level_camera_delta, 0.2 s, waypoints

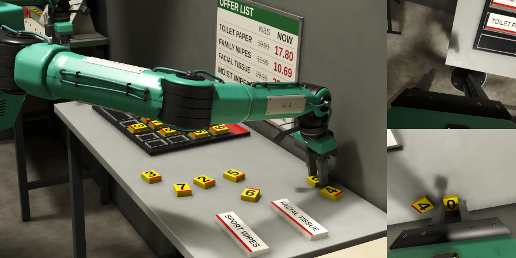R 314 675 1417, 18 98 11, -44 -2 90, 33. L -403 543 1964, 0 100 -1, 49 -1 -87, 80. Base. Camera 695, 1 37 93, 100 -2 0

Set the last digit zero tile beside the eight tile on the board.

R500485500500500500491 L500500501501501501500 B500500500
